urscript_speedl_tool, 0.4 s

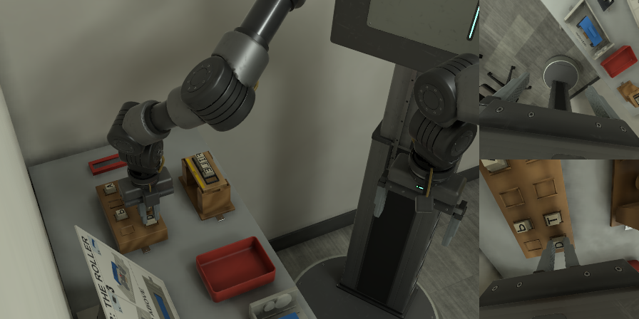R -190 1060 935, 0 100 0, 91 0 42, 18. L 305 785 683, 0 100 0, -85 0 53, 110. Base. Camera 1905, 1 68 73, 100 -2 0

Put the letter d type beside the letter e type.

speedl(in_tool([0.005, 0.023, -0.153, 0.01, 0.00, 0.44]), a=5) # right
rq_move(255) # right
speedl(in_tool([0.000, 0.000, 0.000, 0.00, 0.00, 0.00]), a=5) # left
rq_move(0) # left
set_base([0.000, 0.000, 0.000])
